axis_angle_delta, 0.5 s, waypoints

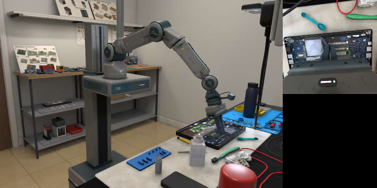R 755 68 32, 35 1 -94, 1 -100 -1, 5. Base. Camera 1150 -848 409, -69 69 -23, 70 71 2

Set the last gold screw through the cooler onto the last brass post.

position: 0.0 0.0 0.3; rotation: -0.01 0.06 1.00 0.3; gripper: 0.9
base: 0.0 0.0 0.1
